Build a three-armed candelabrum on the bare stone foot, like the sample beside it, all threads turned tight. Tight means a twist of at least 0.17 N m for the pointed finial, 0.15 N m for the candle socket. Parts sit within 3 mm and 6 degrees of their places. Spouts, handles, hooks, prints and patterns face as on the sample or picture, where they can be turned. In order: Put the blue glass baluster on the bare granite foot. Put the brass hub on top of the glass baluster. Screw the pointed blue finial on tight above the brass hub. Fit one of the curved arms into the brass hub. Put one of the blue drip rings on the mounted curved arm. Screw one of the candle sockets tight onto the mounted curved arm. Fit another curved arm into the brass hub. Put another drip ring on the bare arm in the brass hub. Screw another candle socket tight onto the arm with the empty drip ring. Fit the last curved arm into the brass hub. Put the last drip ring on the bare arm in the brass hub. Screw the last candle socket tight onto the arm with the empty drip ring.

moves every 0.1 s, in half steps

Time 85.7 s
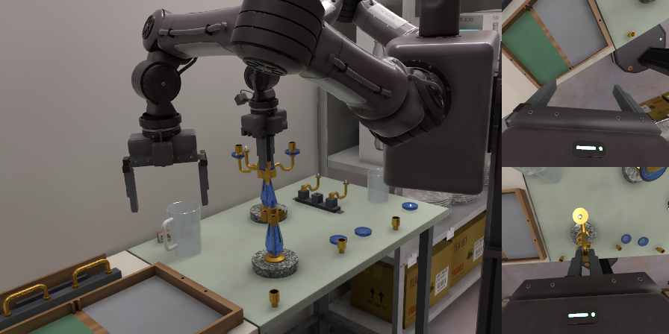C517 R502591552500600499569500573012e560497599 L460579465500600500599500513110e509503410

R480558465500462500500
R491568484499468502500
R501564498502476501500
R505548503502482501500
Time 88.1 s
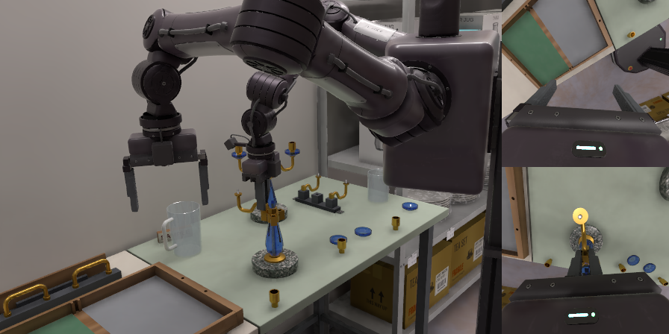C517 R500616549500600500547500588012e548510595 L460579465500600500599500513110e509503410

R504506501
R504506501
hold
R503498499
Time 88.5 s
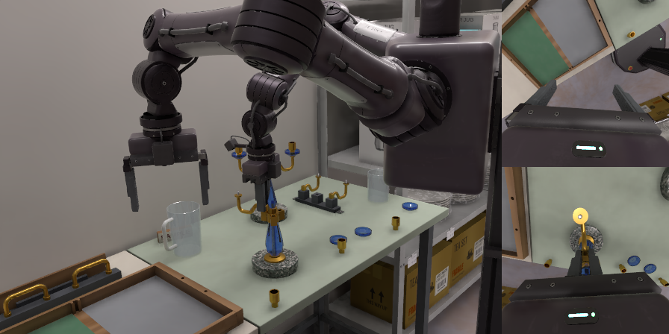C517 R500617549500600500547500588012e548511595 L460579465500600500599500513110e509503410

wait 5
R504498501500500500540
R504498501500500500540
R504498501500500500540
R504498501500500500540
R504498501500500500540
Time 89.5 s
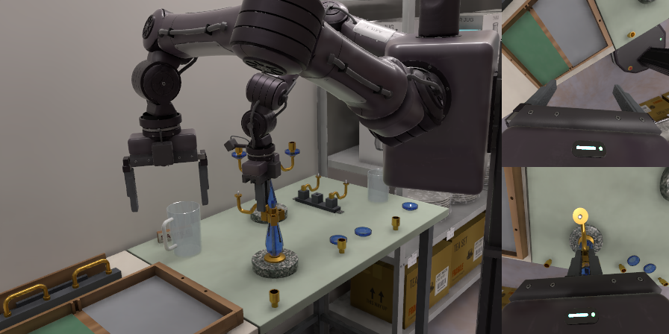C517 R500617549500600500547500588012e548510594 L460579465500600500599500513110e509503410

R503498499500500500540
R503498499500500500540
R504498501500500500540
R503500502500500500537
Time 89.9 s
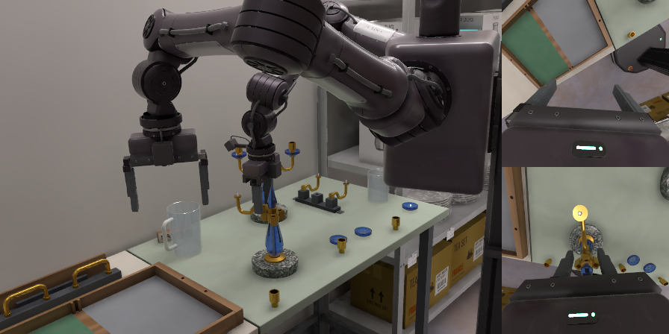C517 R500617549500600500547500588045e548510594 L460578465500600500599500513110e509503410

R502500501
hold
hold
R503494502
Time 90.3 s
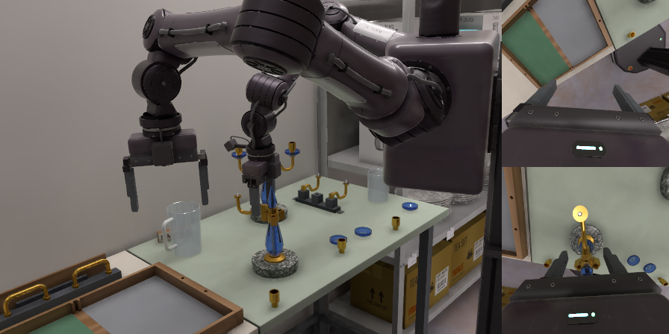C517 R500617549500600500547500588068e548511594 L460579465500600500599500513110e509503410

R503478502
R504462505500502500500
R506450516500510500500
R510446531500518500500
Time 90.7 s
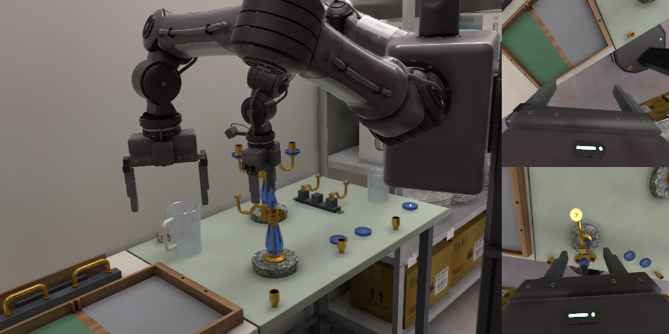C517 R500608551500600500551500586068e551507596 L460579465500600500599500513110e509503410

R513452545500526500500
R518462551500528500500
R524480550500526500500
R528500548500526500500
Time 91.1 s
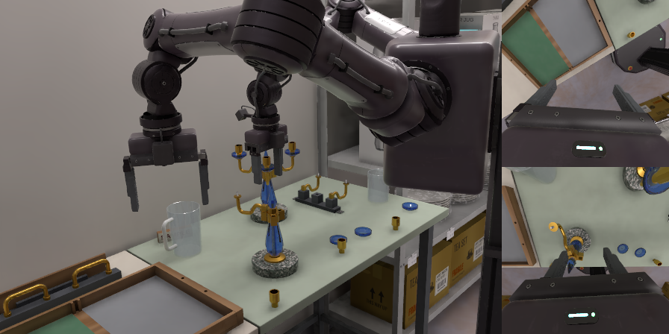C517 R504602561500600500566500575068e559504604 L460578465500600500599500513110e509503410

R538526548500530500500e528512534
R549546546500536500500
R564562541500542500500
R577572533500546500500
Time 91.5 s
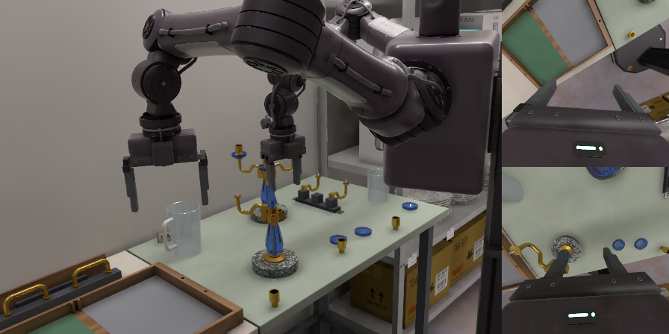C517 R516613572500600500587500550068e567509613 L460579465500600500599500513110e509503410

R579570523500546500500
R577566514500544500500
R570562507500540500500
R568562503500538500500e525556527
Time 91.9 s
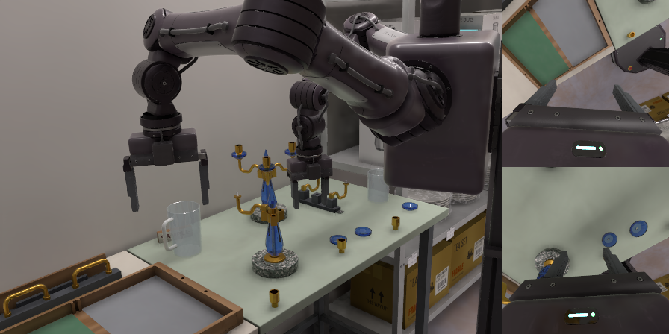C517 R530626574500600499597500522068e574519622 L460578465500600500599500513110e509503410

R569564501501540498500e533574533
R568564503501540498500e534570525
R558556503500534500500e532550517
R548544501500526500500
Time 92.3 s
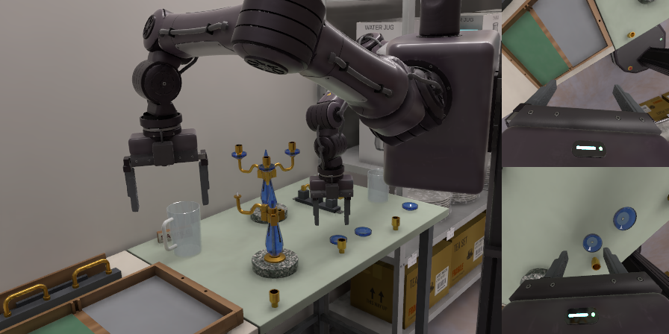C517 R546642575501600500600499491068e581534627 L460579466500600500599500513110e509503410

R533530501500518500500
R521518502502512501500e513520506
R510508500
hold
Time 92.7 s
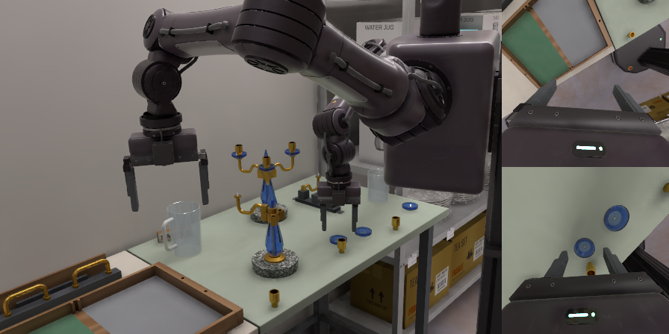C517 R550645575500600500599500483068e585538628 L460578465500600500599500513110e509502410

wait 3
R502500501
R503500502
R503500502
hold
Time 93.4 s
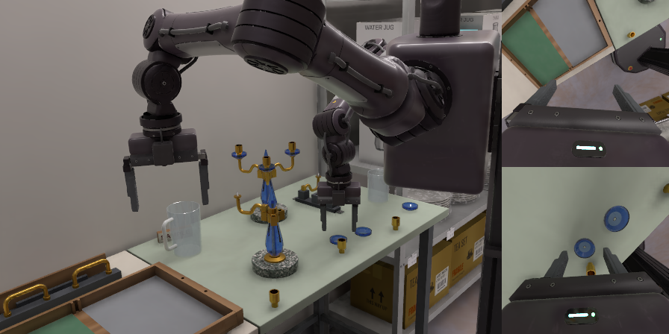C517 R550645575500600500599500483068e585538628 L460579465500600500599500513110e509503410

hold
R501512498
R501524498
R500530500e497528498
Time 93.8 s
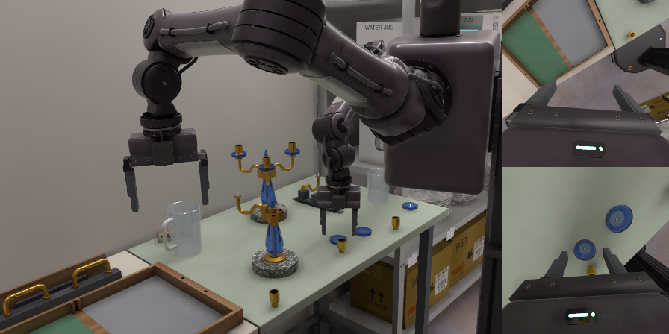C517 R549649575500600500599500483068e584540628 L460579465500600500599500513110e509503410

R500532500e504536501
R502526501499502502500
R503516499
R503508499500500500500
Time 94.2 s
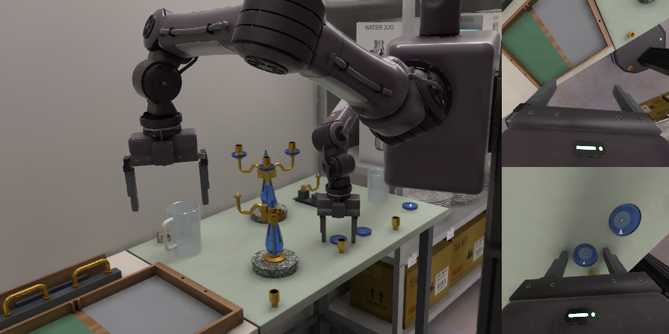C517 R549654575500600500598500482068e585545628 L460578465500600500599500513110e509503410

hold
hold
hold
R500498500500500500476
hold
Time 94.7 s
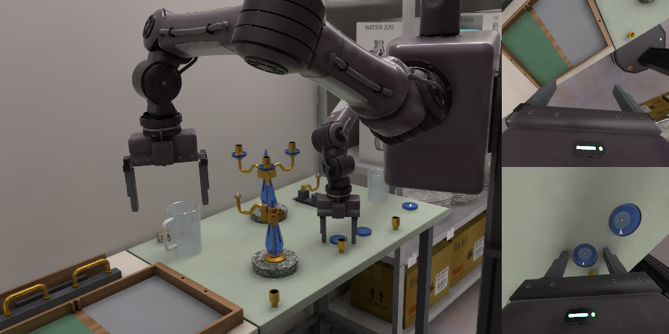C517 R549654575500600500598500483068e584545628 L460578465500600500599500513110e509503410

hold
R503500499
hold
R503500499500500500496
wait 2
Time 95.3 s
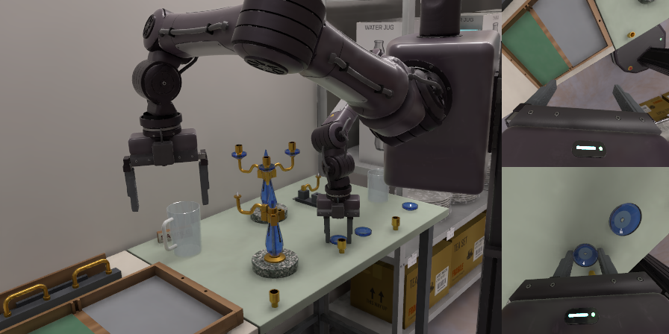C517 R549654575500600500598500483046e584545628 L460578465500600500599500513110e509503410

R502496501
R502480501
R497462498
R480448494500504500500
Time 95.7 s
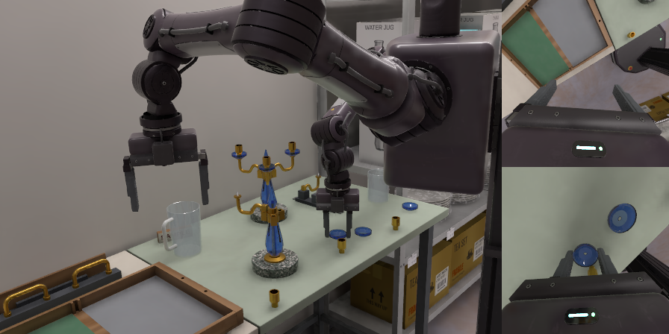C517 R548649575500600500598500482046e585543628 L460578465500600500599500513110e509503410

R461436490500510500500
R439428483498514499500e456464487
R424424480498514499500e444460476
R417420477499516497500e440460474
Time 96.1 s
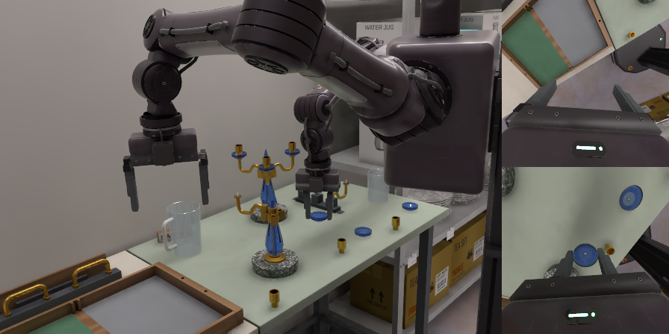C517 R534632571501600499596499472046e577536625 L460579465500600500599500513110e509502410

R417422477499516497500e437440464
R417422477500516500500e438420453
R417422477500516500500e447420449
R418424478500516500500e452434446
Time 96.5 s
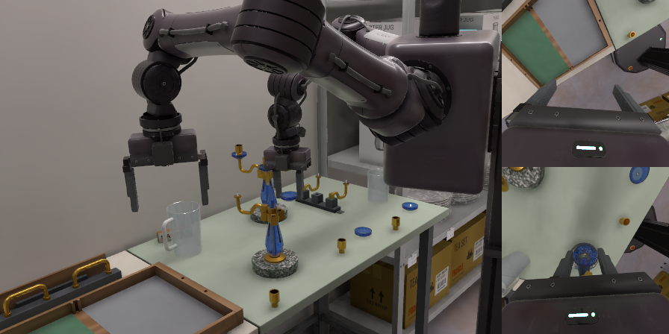C517 R514615566502600499592498460046e564520616 L460579465500600500599500513110e509503410

R420428479500514500500e457452446
R426438481498512499500e461456444
R435450485498512499500e464464446
R441468487500510500500e467482453
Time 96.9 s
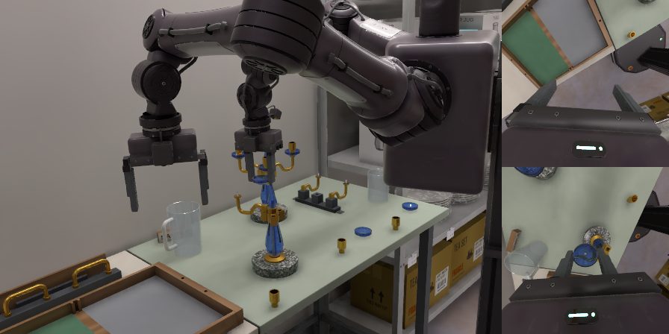C517 R499603562503600498588496452046e556510604 L460578465500600500599500513110e509502410

R447484486500508500500
R446494487500510500500
R447502486500510500500
R464512490500506500500
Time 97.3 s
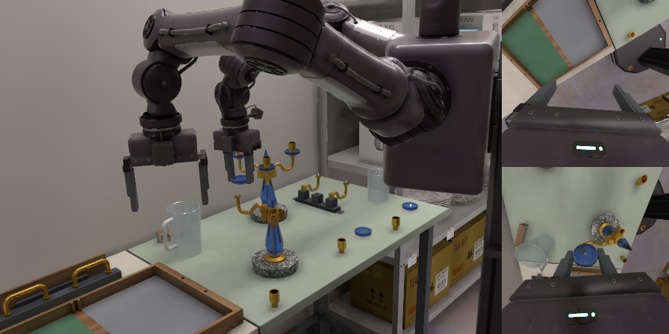C517 R485602558504600498584495445046e548511594 L460579465500600500599500513110e509503410

R483516496499504502500
R497510501501502503500
R503502502
hold
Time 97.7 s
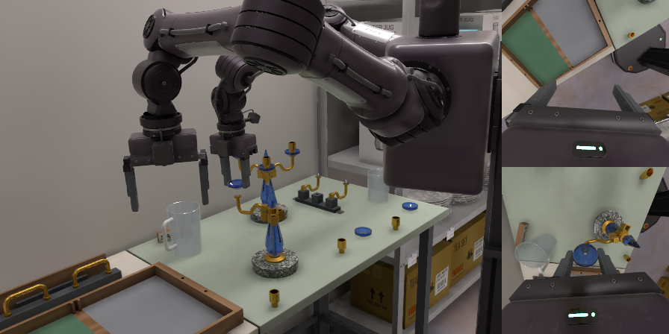C517 R484604558503600498583496444046e546512592 L460578465500600500599500513110e509503410

hold
R502500501
R503504499
R503506499
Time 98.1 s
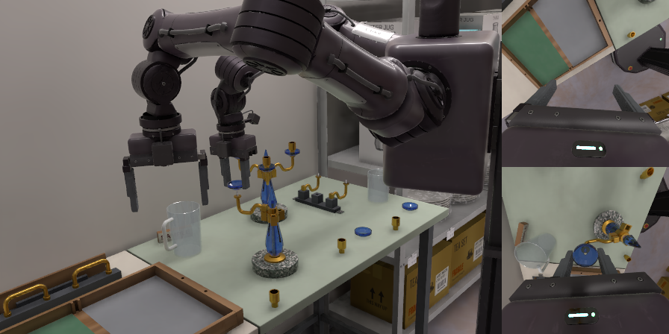C517 R484605558503600498583496444046e546513592 L460579465500600500599500513110e509503410

R503508499
R503508499
R503508499
R503508499
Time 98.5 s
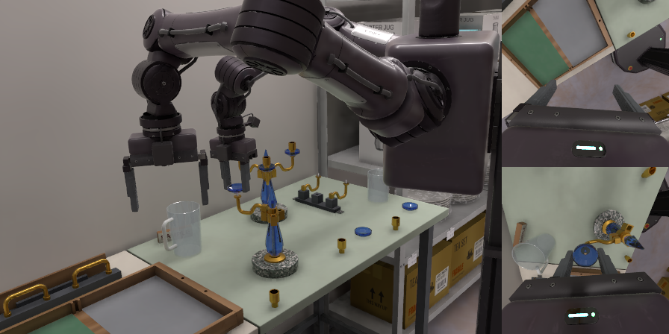C517 R484607558503600498583496444046e545514592 L460579465500600500599500513110e509503410

R504508501
R504508501
R504508501
R503508499
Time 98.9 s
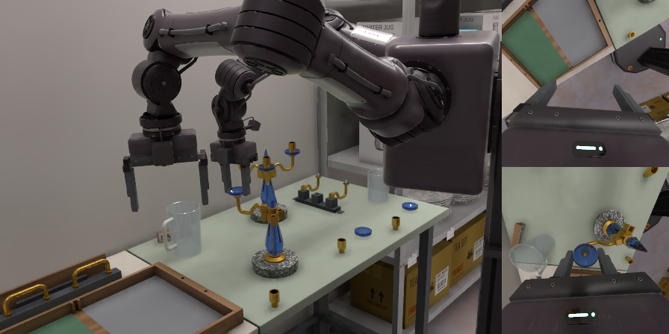C517 R484609558503600498583496444046e545515592 L460579465500600500599500513110e509503410

R503508499
R502508501
R504506501
R502498501
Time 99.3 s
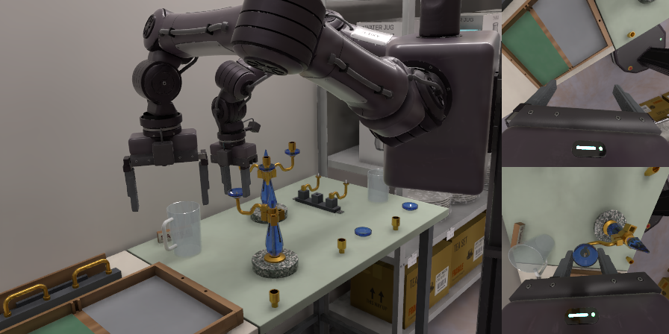C517 R484610557503600498583496444046e544516592 L460578465500600500599500513110e509503410

hold
R504500501
hold
R504500501
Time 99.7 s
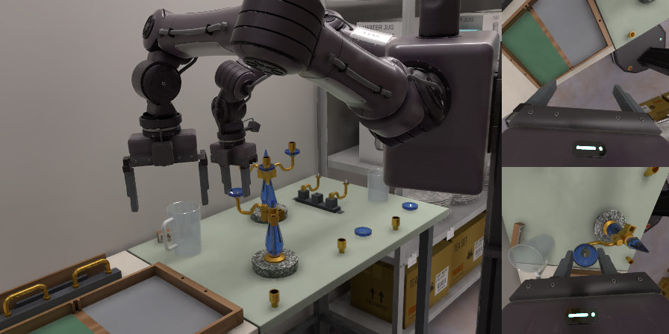C517 R484609557503600498583496444046e544516592 L460579465500600500599500513110e509503410

hold
R502500501500500500516
hold
R504500501
hold
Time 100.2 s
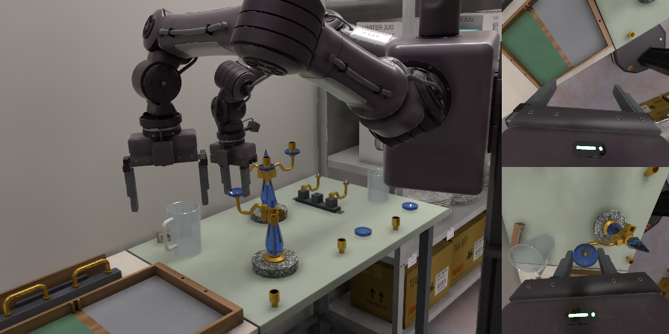C517 R484610557503600498583496444050e544516592 L460579465500600500599500513110e509503410

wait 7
R503498502
hold
R504498501
hold
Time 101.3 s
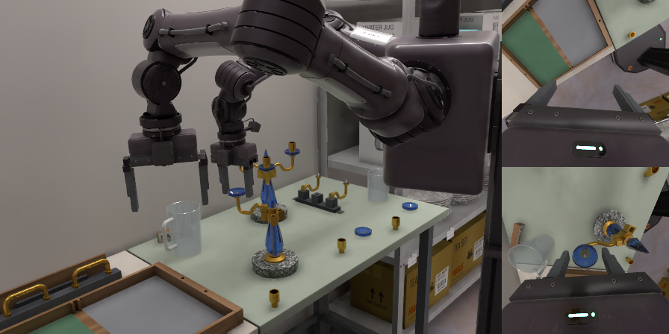C517 R484610558503600498583496444062e545516592 L460579465500600500599500513110e509503410

L504498501500500500460
R503488502 L505508503500494500460
R502468501 L508526506500482500460
R507458507 L518546512500468500500
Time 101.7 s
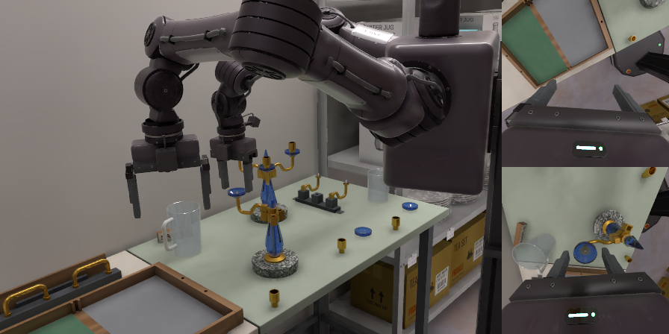C517 R484606558503600498583496444062e545514592 L460581466500600500598500519110e508504410

R515460517e514474505 L530564520499454502500
R530468538e528464519 L544574535500444500460
R550474561e547466542 L558576547502436501462
R566476581e563476560 L566574552501434503500
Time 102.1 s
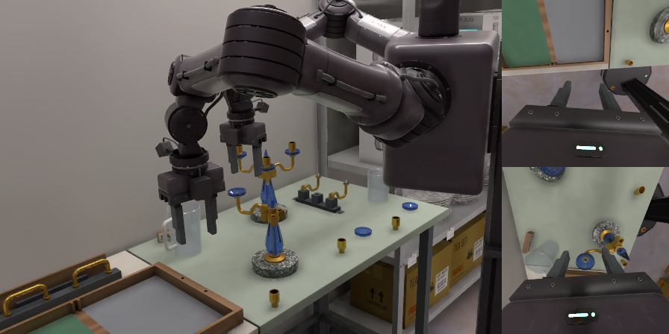C517 R490599566503600499583497444062e553507599 L469598473500600500582500557054e504509411

R573474591502500501500e573482567 L568574553500432500500e465530530
R575474595e581486563 L565574554500432500500e458532537
R575474592e584490558 L564576551500432500500e456540543
R575474592500500500500e587494550 L565574550502432501500e456540550
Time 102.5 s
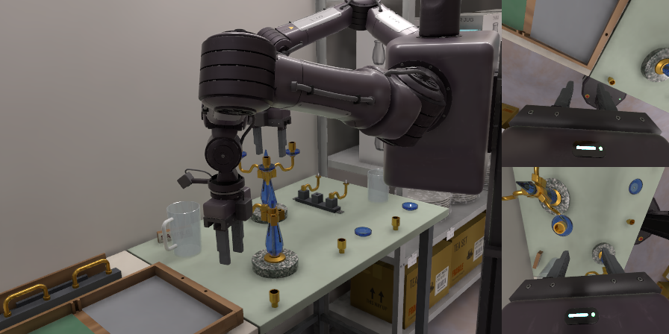C517 R508593589502600499583498444062e572503613 L485617486500600499537500593045e496516418

R574474594502500501500e590498542 L567574551502432501500e457540560
R575474595e588502534 L564572551500434500500e459554564
R577474594e586508530 L559568548500438500500
R573474589e581512524 L551558539502448501500
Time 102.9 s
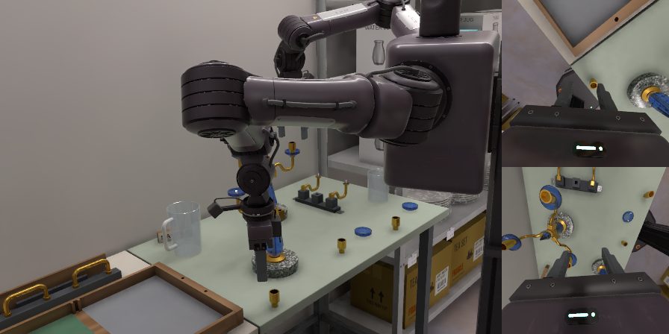C517 R525587610501600499583499444062e593504622 L499633497500600499489501599045e487527432

R568476585502500501500e574514516 L542546531502458501500
R558474574e560506507 L531534521502468501500
R548470557e544490496 L521522515500478500500
R533472540e527480489 L512512508500488500500
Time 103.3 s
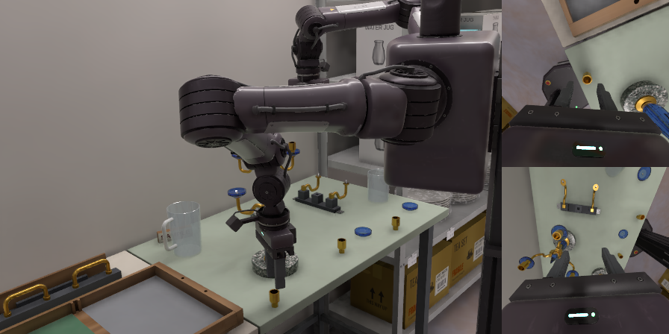C517 R537582625500600499583500444062e609505624 L505640503500600499468500595045e484533442

R519476522e512478489
R509482508e503484492
R504492501e496490495
hold
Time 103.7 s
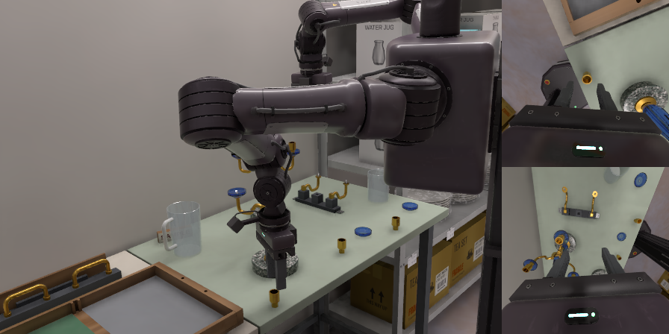C517 R538579628500600500583499444062e612503623 L505640502500600500467500595045e484533443

hold
R501498498
hold
L499500497
L498500496
hold
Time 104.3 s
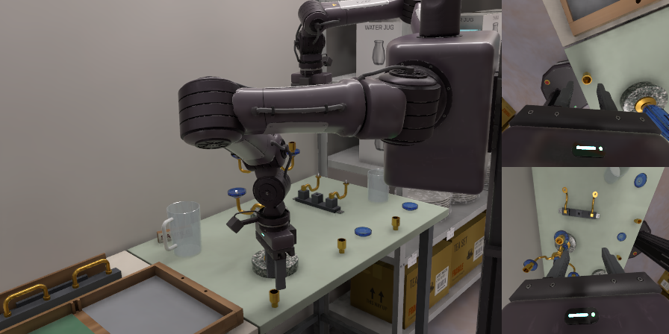C517 R538579628501600500583499444062e611502623 L505640502500600500467500595045e484533442

hold
L501500498
L500512500500498500500
L497528501
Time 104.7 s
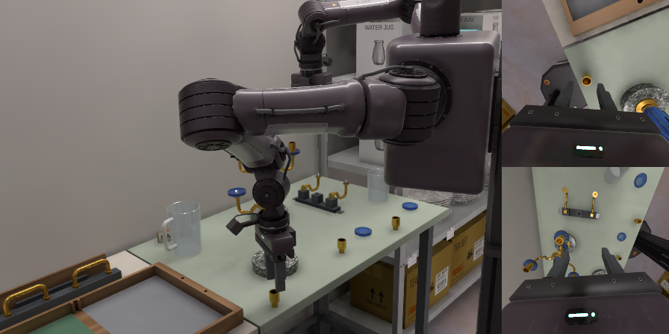C517 R538579628501600500583499444062e611502623 L504642503500600500467500594045e484534443

L496536499501498498500
L497538501
L498530499
L501520498
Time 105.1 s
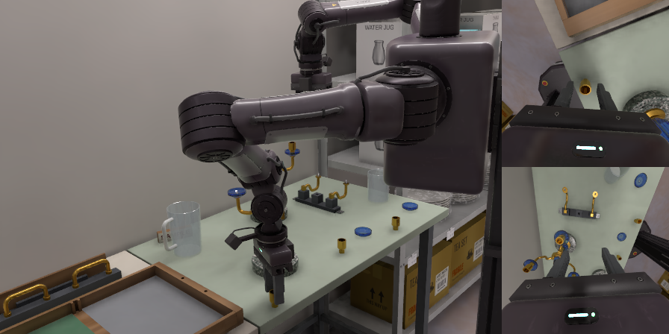C517 R538579628501600500583499444062e611502623 L504650503501600500466500594045e483539444

L501510498
hold
hold
L501498498502500501474
hold
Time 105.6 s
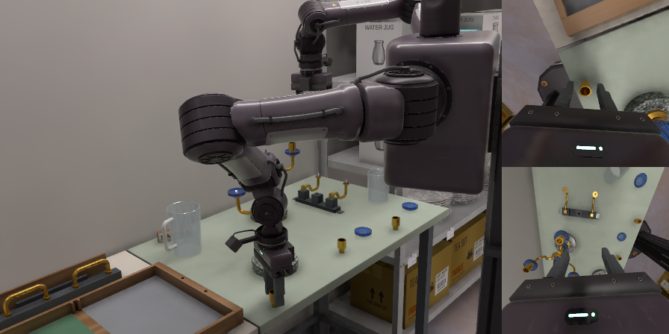C517 R538579628501600500583499444062e611502623 L504651503501600500466500594045e483540444

hold
hold
hold
hold
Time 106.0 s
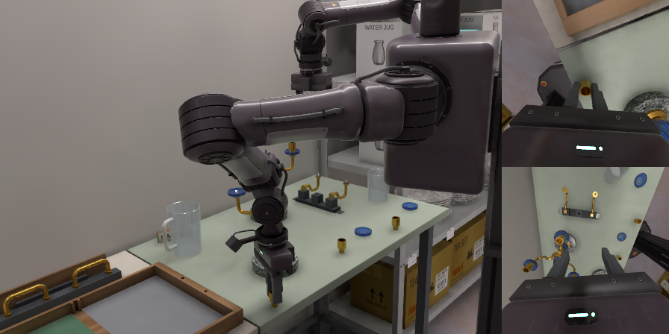C517 R538579628501600500583499444062e611502623 L504651503500600501466500594022e483540444

L501496498500500500494
L501480498500498500500
L499460504500494500500
L493444522500476500500
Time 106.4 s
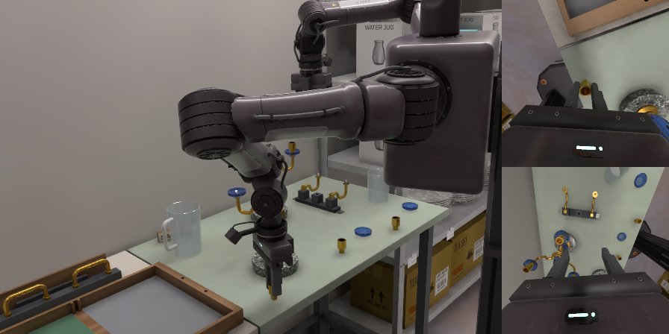C517 R538579628501600500583499444062e611502623 L503645504500600500462500592022e484538443

L486434541498458499500
L479424559498444499500
L474418570498434499500e497466544
L473414571500428500500e503444556
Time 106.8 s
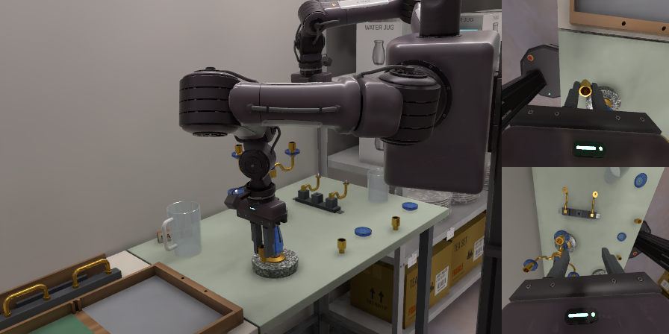C517 R538579628501600500583499444062e611502623 L498627518501600500425501566022e483531450

L476414571500428500500e510430560
L476412571498430499500e516430562
L474412570498430499500e520436560
L473416571500428500500e526438561
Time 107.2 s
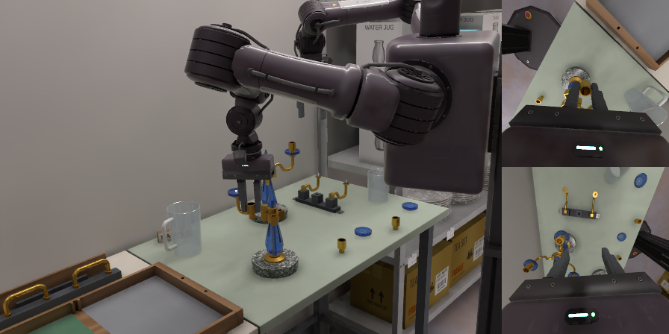C517 R538579628501600500583499444062e611502623 L493610532502600499403502523022e486516463

L472422573500428500500e533442566
L472440576500432500500e532462573
L471462577498436499500e532484580
L474488567498446499500e529498575
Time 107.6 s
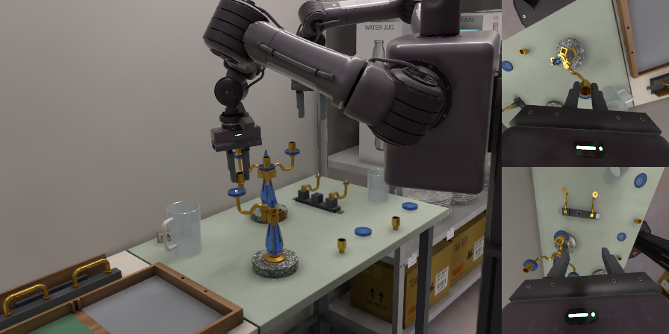C517 R538579628501600500583499444062e611502623 L486597552503600499406503466022e494507479

L479504551499458502500e520512560
L488512528501470503500e507522536
L496516509502480501500e500520517
hold
